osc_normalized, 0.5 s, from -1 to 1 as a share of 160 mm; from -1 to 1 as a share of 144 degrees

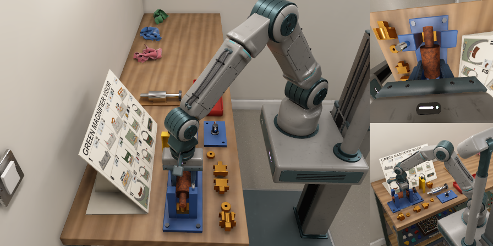R 473 322 955, 0 0 -100, 100 1 0, 44. Base. Camera 431 913 1684, 4 -76 -65, -100 -4 -2

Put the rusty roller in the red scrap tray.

[-0.012, -0.078, 0.590, 0.000, 0.000, 0.000, 0.39, 0.000, 0.000, 0.000]
